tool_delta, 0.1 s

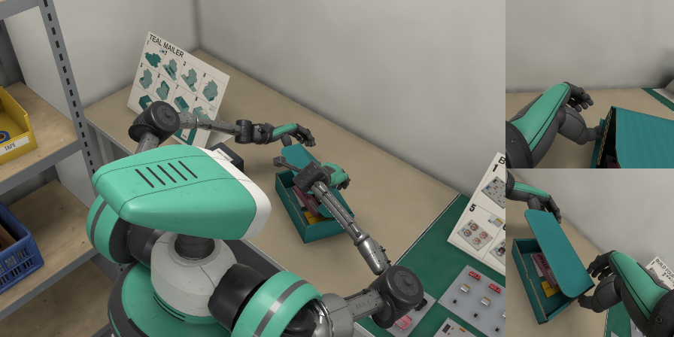R 208 1081 1024, 10 98 14, 57 -17 80, 44, tips 15 17 124, 21 76 125, 4 77 125, -12 77 121, -27 79 110. L 176 1143 1262, 69 67 -26, -56 27 -78, 45, tips 16 -16 124, 21 -77 126, 4 -76 125, -12 -77 122, -28 -79 109. Base. Camera 1269, 0 70 72, 100 0 0

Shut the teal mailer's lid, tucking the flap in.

R500500500500500500499t500500500i500499500m500500500l500500500 L498499505498501503501t501500500l501499499 B500500500
